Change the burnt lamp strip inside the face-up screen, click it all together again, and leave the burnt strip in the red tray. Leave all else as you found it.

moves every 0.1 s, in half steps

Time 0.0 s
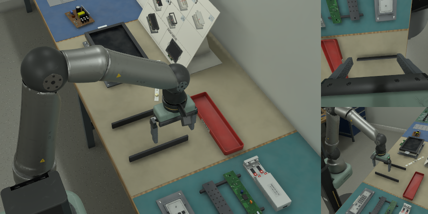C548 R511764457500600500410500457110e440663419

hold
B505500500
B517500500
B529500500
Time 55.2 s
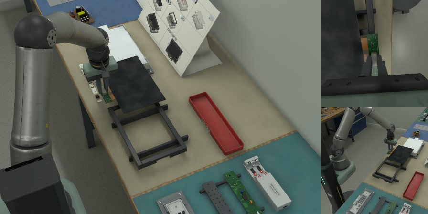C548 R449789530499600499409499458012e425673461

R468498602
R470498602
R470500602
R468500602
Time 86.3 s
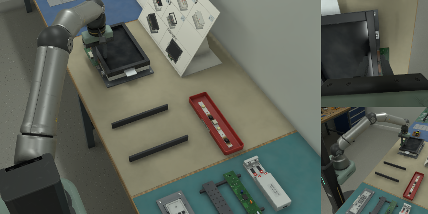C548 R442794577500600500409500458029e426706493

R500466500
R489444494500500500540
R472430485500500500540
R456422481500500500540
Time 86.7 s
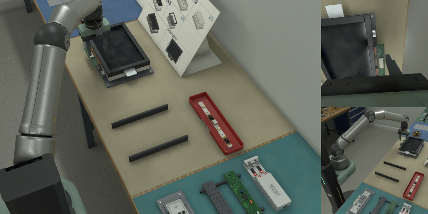C548 R439783576500600500409500458068e424700490

R451420476500500500513
R453432478
R464450482
R479470491
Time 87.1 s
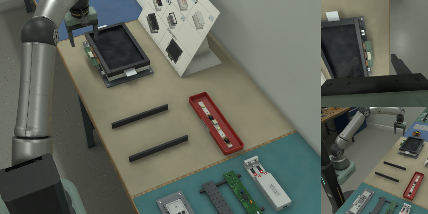C548 R429768571500600500409500458081e419691483

hold
R500498500
hold
hold
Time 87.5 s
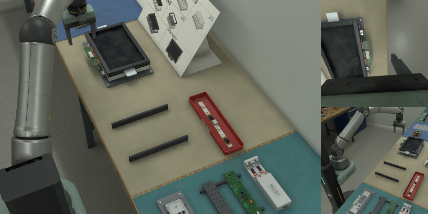C548 R428766571500600500409500458081e419690483

hold
hold
hold
hold
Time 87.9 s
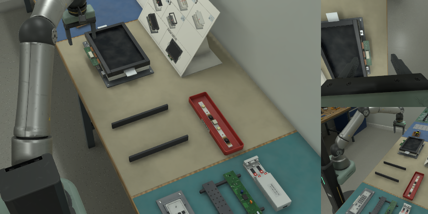C548 R428766571500600500409500458081e419690483

hold
hold
hold
hold
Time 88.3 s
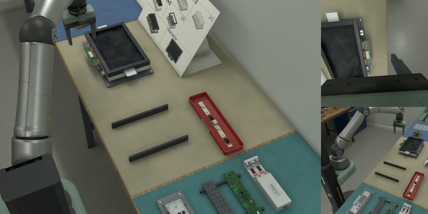C548 R428766571500600500409500458081e419690483

done
